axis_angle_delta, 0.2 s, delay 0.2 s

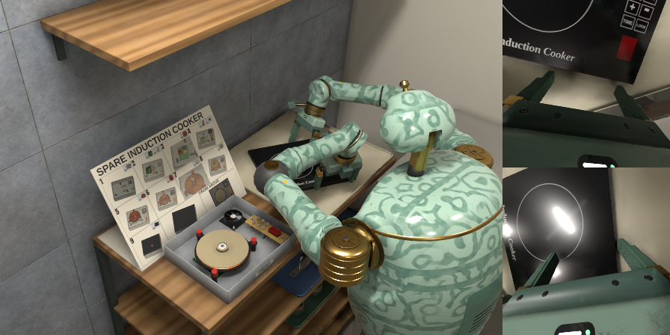R 653 -190 29, 0 42 -91, 94 -30 -15, 108. L 446 -136 31, 23 -9 -97, -37 -93 0, 110. Base. Camera -353 907 1079, 60 -52 -61, -65 -76 1

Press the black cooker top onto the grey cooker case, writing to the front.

right position: 0.0 0.0 0.0
left position: 1.5 0.7 6.0; rotation: -0.67 -0.74 -0.05 1.0
base: 0.0 0.0 0.0
